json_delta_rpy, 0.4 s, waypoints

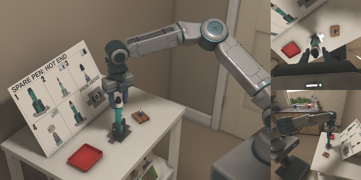R 554 322 162, 0 -1 -100, -18 -98 1, 43. Camera -438 1084 1151, 61 -52 -60, -65 -76 0

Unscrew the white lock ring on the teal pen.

{"arm": {"position": {"x": -1.2, "y": 0.0, "z": -0.3}, "rotation": {"roll": 0.3, "pitch": -0.3, "yaw": -55.6}}}
